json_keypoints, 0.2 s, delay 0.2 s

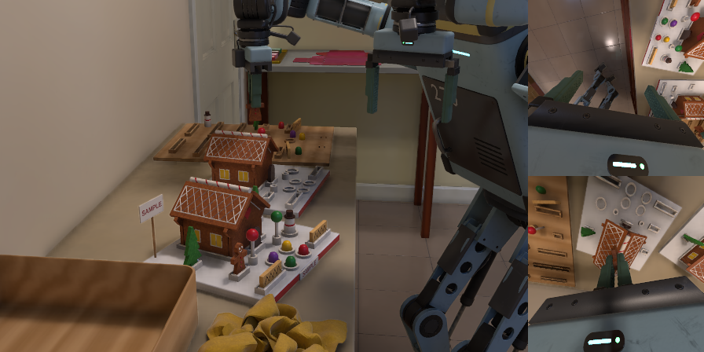R 518 -156 197, 0 0 -100, 5 100 0, 7. L 401 271 265, 0 0 -100, 64 -77 0, 110. Base. Camera 920 1105 501, -30 -89 -34, -95 32 -1
{"right": {"points": [517.6, -156.6, 317.1, 516.9, -169.9, 197.1, 518.3, -143.0, 197.1]}, "left": {"points": [400.6, 271.5, 384.8, 442.3, 221.4, 264.9, 359.3, 321.4, 264.6]}, "base": [0.0, 0.0, 0.000]}

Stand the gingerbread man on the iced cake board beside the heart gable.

{"right": {"points": [528.7, -57.7, 330.8, 536.0, -69.9, 210.8, 521.1, -46.3, 210.7]}, "left": {"points": [400.6, 271.7, 384.9, 442.4, 221.4, 265.1, 359.3, 321.4, 264.7]}}
